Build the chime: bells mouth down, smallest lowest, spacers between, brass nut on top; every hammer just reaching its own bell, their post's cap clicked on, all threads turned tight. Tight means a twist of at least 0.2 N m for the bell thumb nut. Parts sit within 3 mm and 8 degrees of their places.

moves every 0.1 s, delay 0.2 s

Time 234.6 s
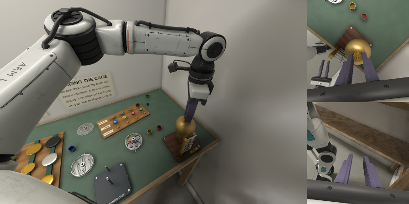C540 R551668256423546544550500587030e612584174 L535586326501600500531500595024e461514316

L498501502500555500500e499508503
L498501503500555500500
L499501503501555500500
L499501503501555500500e499505502
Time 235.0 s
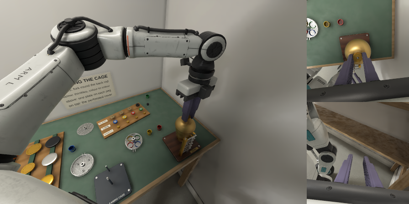C540 R551668256423546544549500587030e612584174 L535586325500600500592500540024e460517318

L500501503501555500500
L500501503501555500500
L500501503500555500500e500507502
L501501503500551500510
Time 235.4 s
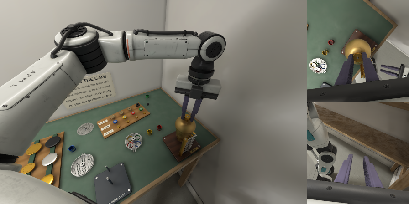C540 R551668256423546544550500587030e612584174 L535586325500600500591500459024e460520319

L501501502501532500509
L501500502501507499500
L501500502500478499500e499495499
L500500500500457500500
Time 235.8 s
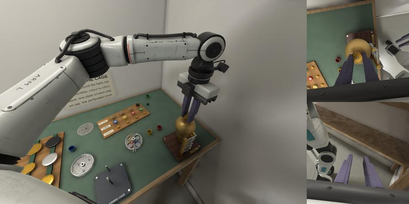C540 R551668256423546544550500587030e612584174 L535586326500600500545500411027e461523319

L500500500500447500500
L500500500500445500500e500493498
L500500500500445500500
L501500500500445500500
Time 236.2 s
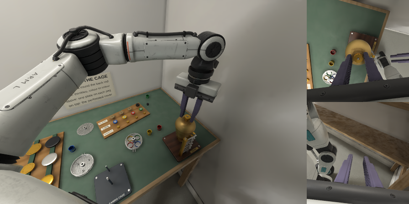C540 R551668256423546544550500587030e612584174 L535586326500600500584500446033e460521319

L500501500500445500500e501491497
L499500500500444500500
L500499500500444500500
L500500500500445500500e501492497
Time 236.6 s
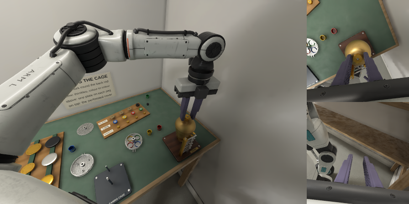C540 R551668256423546544550500587030e612584173 L535586326500600500597500525033e460517318

L500500500500445500500
L500500500500445500500
L500500500500445500500e502491496
L500500500500445500500
